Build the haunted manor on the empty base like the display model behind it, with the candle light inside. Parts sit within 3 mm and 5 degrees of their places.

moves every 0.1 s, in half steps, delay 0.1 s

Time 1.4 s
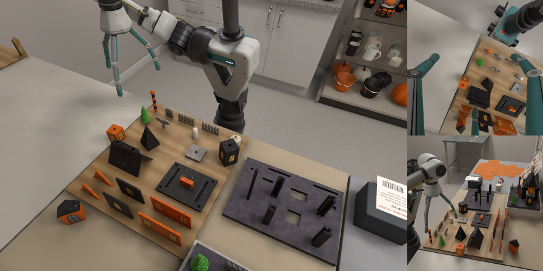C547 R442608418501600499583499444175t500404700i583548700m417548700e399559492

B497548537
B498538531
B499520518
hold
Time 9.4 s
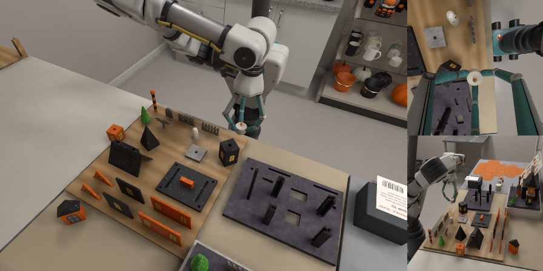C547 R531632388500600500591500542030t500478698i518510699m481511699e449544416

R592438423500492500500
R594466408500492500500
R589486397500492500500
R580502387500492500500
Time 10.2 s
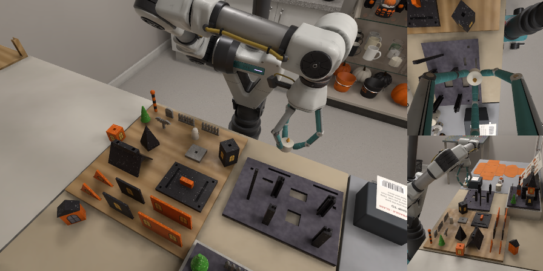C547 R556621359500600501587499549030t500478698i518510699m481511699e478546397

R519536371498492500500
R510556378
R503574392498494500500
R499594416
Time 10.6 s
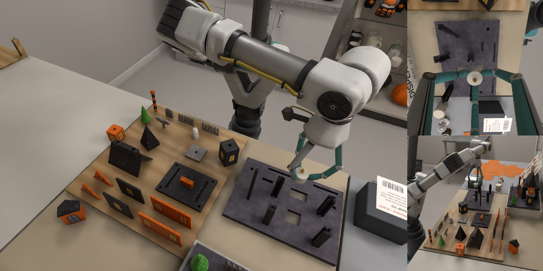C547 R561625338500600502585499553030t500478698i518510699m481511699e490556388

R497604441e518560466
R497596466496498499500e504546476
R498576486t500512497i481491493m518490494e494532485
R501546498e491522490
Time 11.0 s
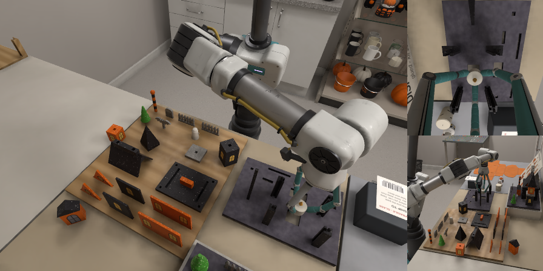C547 R561643323500600501584499555030t500478698i518510699m481511699e494566382

hold
hold
hold
hold
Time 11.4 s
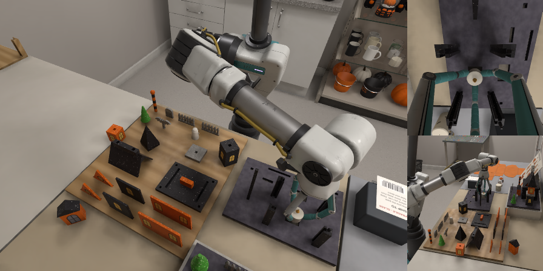C547 R561649322501600500583499555030t500478698i517511699m481511699e493568380

hold
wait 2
R498498500
hold
hold
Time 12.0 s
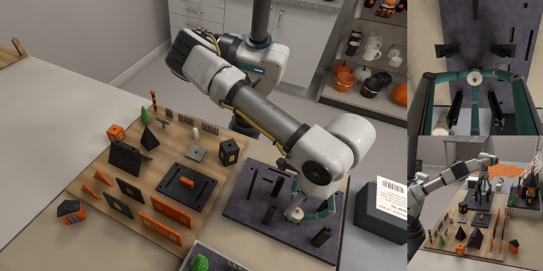C547 R561649322501600500583499555030t500478698i517511699m481511699e493568381

hold
hold
R501500504500500502500
R503504505501500504500
R506508507500500506500
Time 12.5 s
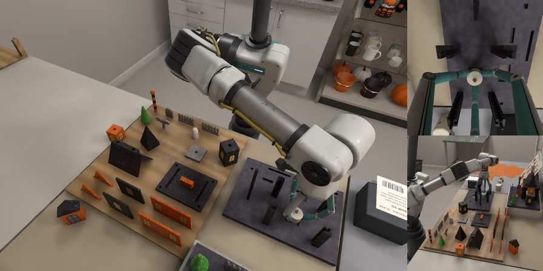C547 R561649322500600500583500555030t500478698i517511699m481511699e493568381

R506512507
R503512505
R501514504
R500514502
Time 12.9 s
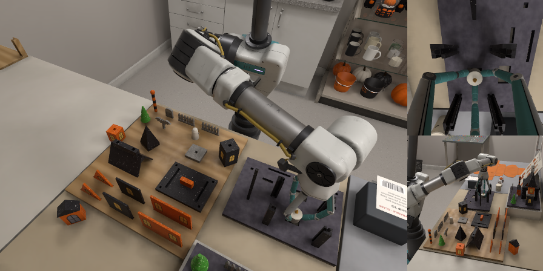C547 R561651323498600500583502555030t500478698i517511699m481511699e494568380

R502514501
R500512502i482489493m520490493
hold
R500502502
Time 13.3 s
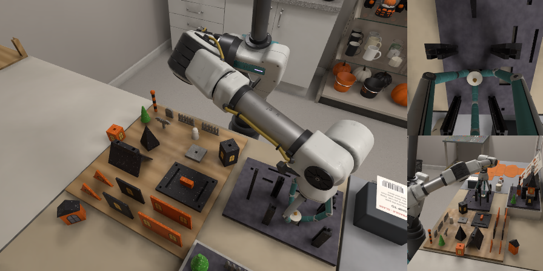C547 R561654323498600500583502555030t500478698i517511699m481511699e494569380

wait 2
Rt500507498i489494496m511494496
Rt500501500i498499500m502499500
Rt500499500i501500500m499500500
Rt500499500i501501500m499501500
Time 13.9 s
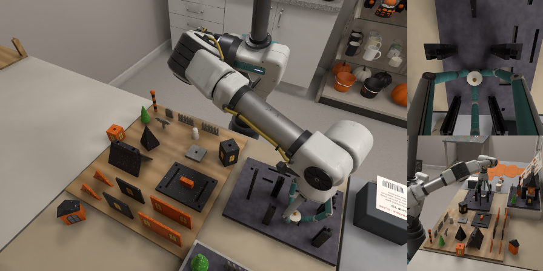C547 R561654323498600500583502555032t500477699i519510699m480511699e494570380

Rt500498500i501501500m499501500
Rt500498500i502501500m498501500
Rt500498500
Rt500500499m498502500
Rt500501500m498502500
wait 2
R502484501m499501501
R502468501t500498500i502502500m497502501
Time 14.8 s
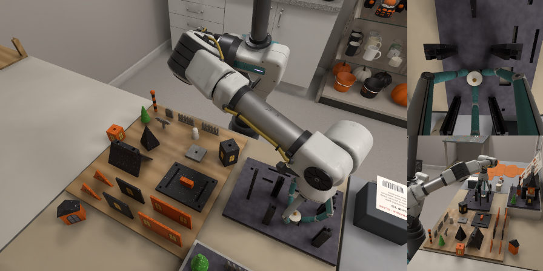C547 R561654323498600500583502555038t500475699i521512699m477513698e494570380

R500448502t500496500i504503500
R500434502i504503500
R496416501t500497501m499500500
R492400502i502501501
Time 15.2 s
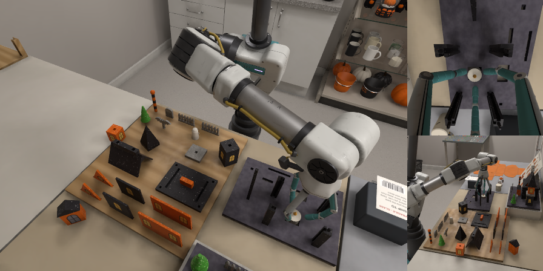C547 R561647323498600500583502555045t500471699i525514699m475515699e495567381

R478382502
R459374502500502500500
R433378503500504500500
R410392504
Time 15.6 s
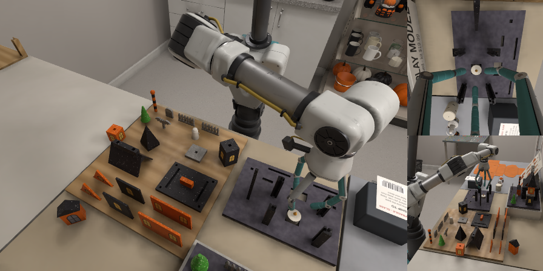C547 R558630323498600500583502555048t500470700i527516700m474515699e494560385

R388414506502506500500
R373436506
R363460504500506500500
R356478504500506500500
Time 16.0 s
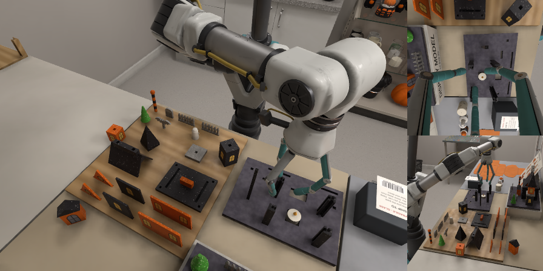C547 R541614323499600500585501553048t500470700i527516700m474515699e483554390

R355494504500508500500
R355504506e406506535
R357514506500506502500e412510535
R358518503500506502500e415514538
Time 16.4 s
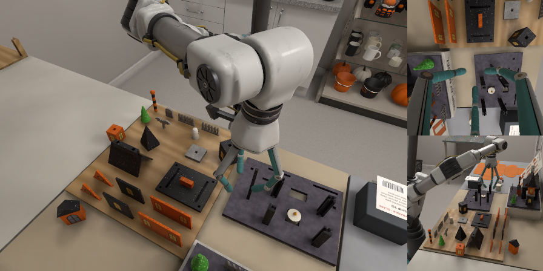C547 R517612323499600500587501549048t500470700i527516700m474515699e466553396

R358522503500506500500
R358526503500506500500
R358526503500508500500
R358524503
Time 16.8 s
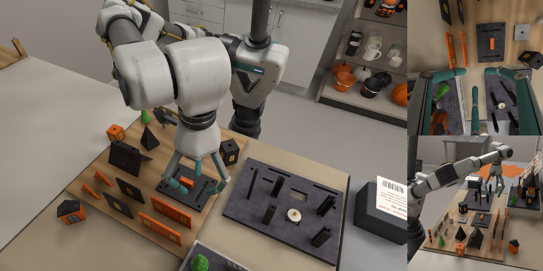C547 R496615323499600500588500547048t500470700i527516700m474515699e452556402

R359524505500506502500
R359524505500506502500
R359524505500508500500
R360526503500508500500
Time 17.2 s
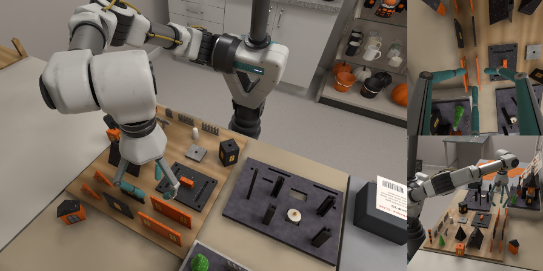C547 R468620323499600500590500543048t500470700i527516700m474515699e441560408

R358526503500506500500
R360526503500506502500e467532515
R361528505500506502500e473530509
R361528505500506502500
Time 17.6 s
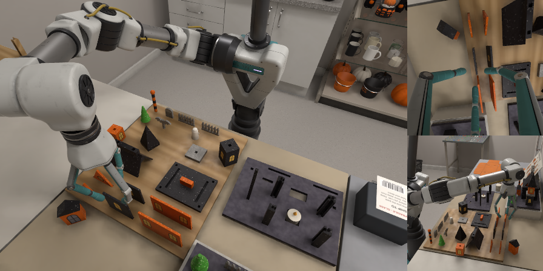C547 R444625324500600500592500540048t500470700i527516700m474515699e433566412

R361528505500506500500
R365530506500506500500
R386532505
R414530503499504502500
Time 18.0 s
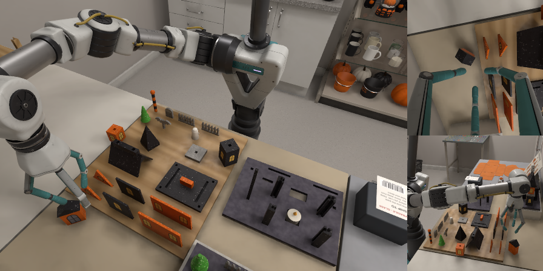C547 R423629324501600501593499537048t500470700i527516700m474515699e430571412

R451518502
R478508502
hold
hold
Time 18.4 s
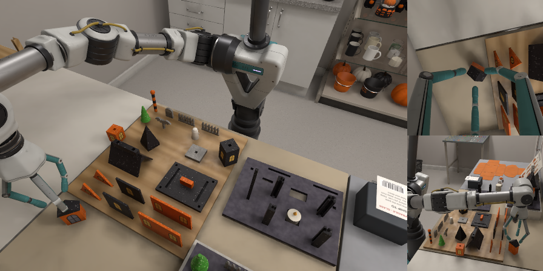C547 R409634324500600500594499535048t500470700i527516700m474515699e428575411

hold
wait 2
R507496502
hold
R507496502
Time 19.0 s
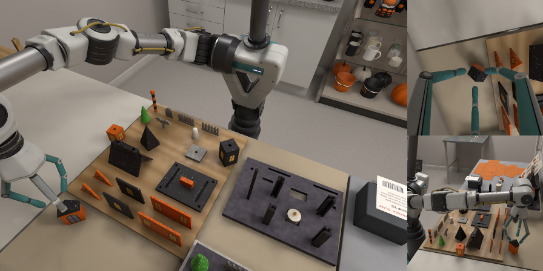C547 R409634324500600500594500535048t500470700i527516700m474515699e428575411

hold
hold
R503516497
R504536493
R504560493500498500500
